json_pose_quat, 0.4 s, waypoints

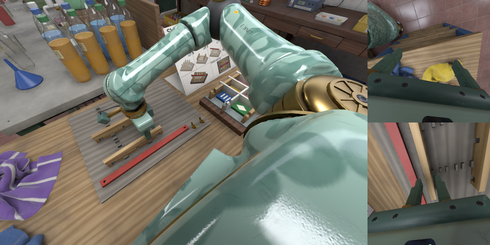R 412 -154 891, 0 -1 -100, 99 -16 0, 28. L 204 579 1012, 1 0 -100, 58 82 1, 110. Base. Head -48 54. Camera 136 -54 1310, 39 -44 -81, -74 -67 0
{"right": {"position": [0.412, -0.154, 0.891], "rotation": [0.001, 0.762, 0.648, -0.003], "gripper": 0.028}, "left": {"position": [0.204, 0.579, 1.012], "rotation": [0.005, 0.302, 0.953, 0.001], "gripper": 0.110}, "base": [0.000, 0.000, 0.000], "head": [-0.836, 0.943]}

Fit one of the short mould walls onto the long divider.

{"right": {"position": [0.412, -0.155, 0.862], "rotation": [0.001, 0.762, 0.648, -0.002]}, "left": {"position": [0.205, 0.578, 1.012]}}
